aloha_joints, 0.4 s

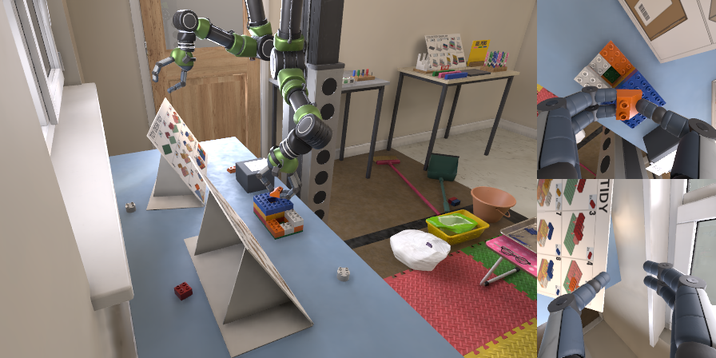R joints -7 -22 136 5 -109 7, 410 -170 342, 70 9 -70, 71 -3 71, 46, tips 0 -32 146, 12 31 147, -12 32 147. L joints 76 -21 98 40 -102 56, 207 370 110, 11 -7 -99, 67 -73 13, 22, tips 0 20 128, 12 -19 130, -12 -19 130. Torso joints 800. Base. Camera 629 1199 660, -38 -80 -47, -91 42 1
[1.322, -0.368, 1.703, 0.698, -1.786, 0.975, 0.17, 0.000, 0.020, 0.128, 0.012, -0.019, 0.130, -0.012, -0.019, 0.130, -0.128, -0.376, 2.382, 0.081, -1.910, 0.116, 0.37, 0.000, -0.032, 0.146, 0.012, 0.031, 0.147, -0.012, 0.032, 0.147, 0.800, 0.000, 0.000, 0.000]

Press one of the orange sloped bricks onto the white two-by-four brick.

[1.634, -0.437, 1.661, 0.828, -1.462, 1.189, 0.06, 0.000, 0.009, 0.122, 0.012, -0.010, 0.126, -0.012, -0.008, 0.125, -0.129, -0.376, 2.382, 0.080, -1.910, 0.117, 0.37, 0.000, -0.032, 0.146, 0.012, 0.032, 0.147, -0.012, 0.031, 0.147, 0.800, 0.000, 0.000, 0.000]
